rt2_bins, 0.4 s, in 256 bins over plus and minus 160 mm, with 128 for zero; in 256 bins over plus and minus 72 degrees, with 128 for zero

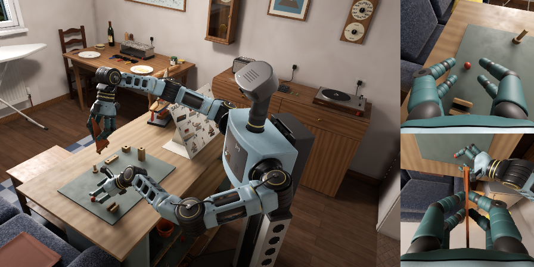R 604 -136 333, 22 35 -91, -82 57 2, 0, tips 19 -7 130, 19 7 131, -19 7 130, -19 -7 131. L 635 -119 73, 66 -39 -64, -51 -86 0, 39, tips 19 28 131, 19 -28 131, -19 -28 131, -19 28 131. Base. Camera 521 777 924, -26 -80 -54, -96 26 8

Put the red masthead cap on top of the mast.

0 128 128 128 128 128 128 255 128 128 128 128 128 128 128 128 128 128 128 128 132 126 125 128 128 128 164 128 128 128 128 128 128 128 128 128 128 128 128 128 128 128
